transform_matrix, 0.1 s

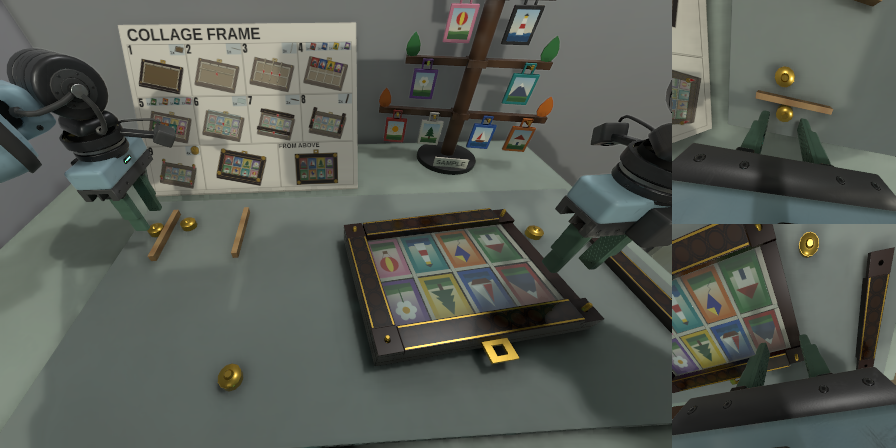R 435 -342 91, 1 0 -100, -1 -100 0, 43. L 634 277 56, 0 -1 -100, -100 6 0, 40. Base. Camera 252 -9 372, 71 -8 -70, -11 -99 0
right matrix: 1.000 -0.010 0.011 0.435 -0.010 -1.000 0.005 -0.342 0.011 -0.005 -1.000 0.091; gripper: 0.043
left matrix: -0.063 -0.998 0.000 0.634 -0.998 0.063 -0.007 0.277 0.007 0.000 -1.000 0.056; gripper: 0.040
base: 0.000 0.000 0.000

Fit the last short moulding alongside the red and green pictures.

right matrix: 1.000 -0.029 0.010 0.426 -0.029 -1.000 -0.005 -0.405 0.010 0.005 -1.000 0.091
left matrix: -0.063 -0.998 0.000 0.634 -0.998 0.063 -0.007 0.276 0.007 0.000 -1.000 0.056
